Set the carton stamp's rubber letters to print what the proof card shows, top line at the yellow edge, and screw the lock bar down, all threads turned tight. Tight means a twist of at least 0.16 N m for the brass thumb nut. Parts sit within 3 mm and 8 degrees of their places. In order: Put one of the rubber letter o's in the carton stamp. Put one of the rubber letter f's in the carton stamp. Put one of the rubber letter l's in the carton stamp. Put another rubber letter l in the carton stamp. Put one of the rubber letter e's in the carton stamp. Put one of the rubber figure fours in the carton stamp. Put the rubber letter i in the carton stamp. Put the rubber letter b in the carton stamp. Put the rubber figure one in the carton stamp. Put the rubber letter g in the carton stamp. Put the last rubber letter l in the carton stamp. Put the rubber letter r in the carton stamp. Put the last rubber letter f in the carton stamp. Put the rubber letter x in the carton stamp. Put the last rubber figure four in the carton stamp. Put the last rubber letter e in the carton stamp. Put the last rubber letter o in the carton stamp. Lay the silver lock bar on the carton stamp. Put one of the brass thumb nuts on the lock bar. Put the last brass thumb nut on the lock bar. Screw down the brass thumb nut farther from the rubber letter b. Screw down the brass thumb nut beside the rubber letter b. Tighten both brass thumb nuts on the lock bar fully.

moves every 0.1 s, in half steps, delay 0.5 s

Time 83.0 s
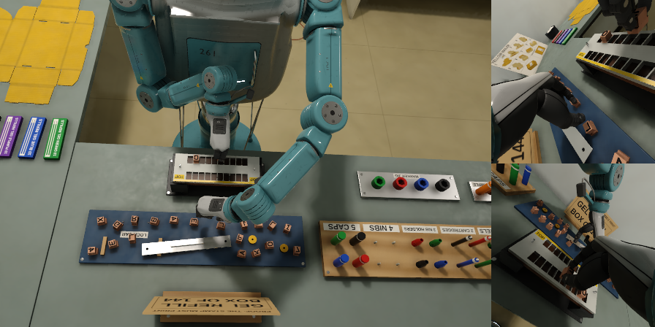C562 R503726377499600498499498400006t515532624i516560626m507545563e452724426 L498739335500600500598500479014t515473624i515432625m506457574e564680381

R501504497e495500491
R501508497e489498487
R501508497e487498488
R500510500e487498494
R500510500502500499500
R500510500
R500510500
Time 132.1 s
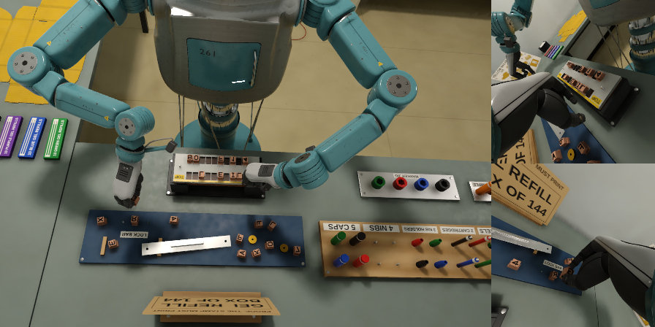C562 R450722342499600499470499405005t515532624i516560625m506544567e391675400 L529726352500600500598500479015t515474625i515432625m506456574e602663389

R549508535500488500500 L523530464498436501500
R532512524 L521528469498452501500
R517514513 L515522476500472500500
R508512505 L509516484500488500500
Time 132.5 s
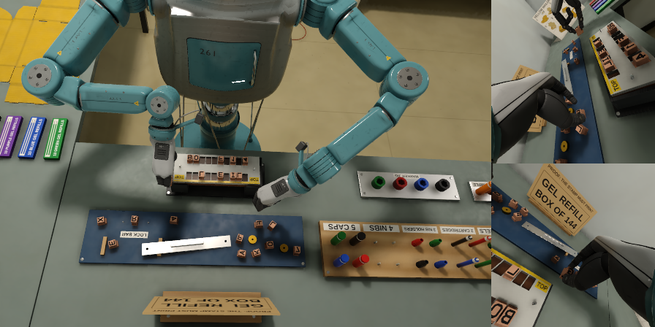C562 R470722357500600498494498400005t515532624i516560625m507544564e398679395 L536732341501600500590499544015t515474625i515432625m506456574e609661394

L505508492
hold
hold
hold
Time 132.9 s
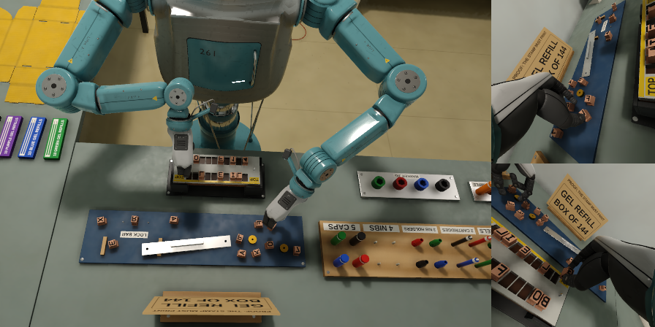C562 R480724363500600498501498400005t515532624i516560625m507544563e406682392 L541738334500600500564500577015t515474625i515432625m506456574e610664395

hold
R500502500
R502502499504504499500
R502506499
R502508499
R500510500500502500500
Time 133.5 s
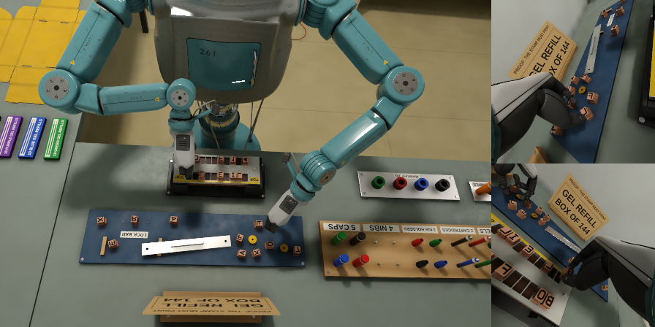C562 R480725364500600498501498400005t515532624i516560625m507544563e407683391 L542739332500600500562500579015t515474625i515432625m506456574e609665394

R500510500
R500512500
R500512500
R498510501
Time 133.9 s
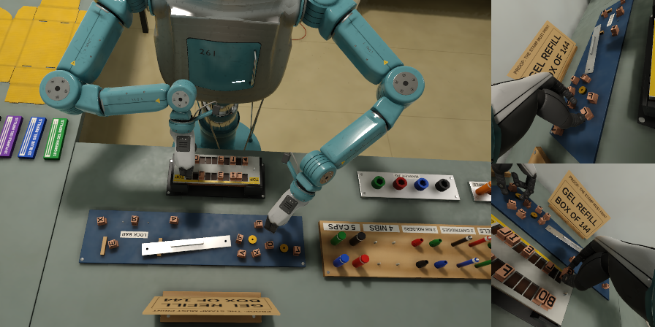C562 R481726364500600500499500400005t515532624i516560625m507544563e407684391 L542739332500600500562500579015t515474625i515432625m506456574e609665394

R498510501
R500510500
R500512500
R500512500
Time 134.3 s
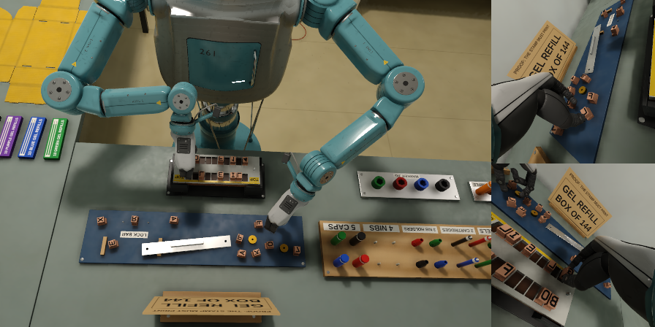C562 R481728364500600500498500400005t515532624i516560625m507544563e408685392 L542739332500600500562500579015t515474625i515432625m506456574e609665394

R500512500
R500508500
hold
hold
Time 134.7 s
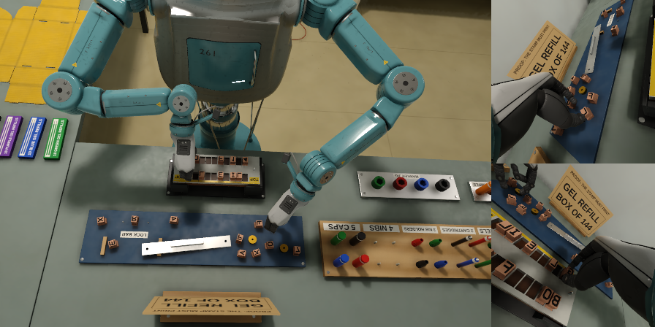C562 R481730364500600500498500400005t515532624i516560625m507544563e407686393 L542739332500600500562500579015t515474625i515432625m506456574e609665394

hold
R500502500t501504499i500496499 L500508500
Rt500501500i500499500 L498518501
Rt500499500i500501500 L498526501
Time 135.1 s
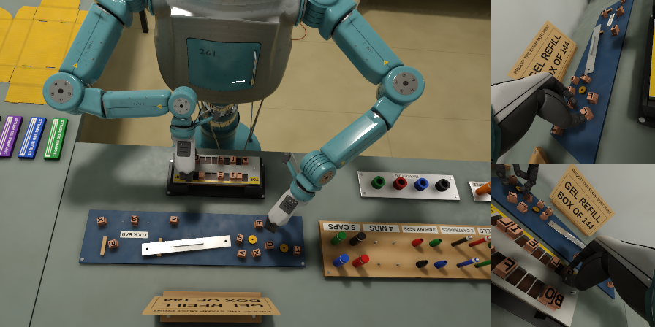C562 R481733364500600500498500400005t515532624i516560625m507544563e407687393 L542739332500600500562500579015t515474625i515432625m506456574e609665394

Rt500498500i500502500 L500530500t500496500i499502500
R500500500t500498500i500502500 L502528499t500494500i500504500
R500494500t500501500i500499500 L500520500i500504500
R500484500t500497500i500504500 L500510500t500495500i500505500
R499474498i500504500m500500503 Lt500495500i500505500
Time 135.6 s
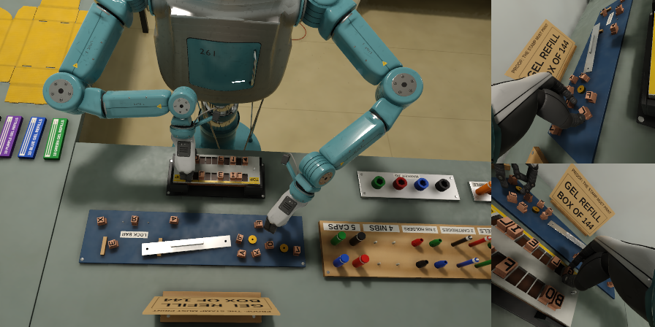C562 R481733364500600500498500400006t515531624i515561625m507544563e407687393 L542741333500600500562500579015t515474625i515432625m506456574e609666394

R494464494m500501503e492476490 Lt500495500i500505500
R482460485m500500506 Lt500497499i500503499
R454474461 L500490500t501494497i501507497m500500497
R426496437 L500474500500498500500t501492497i501508497
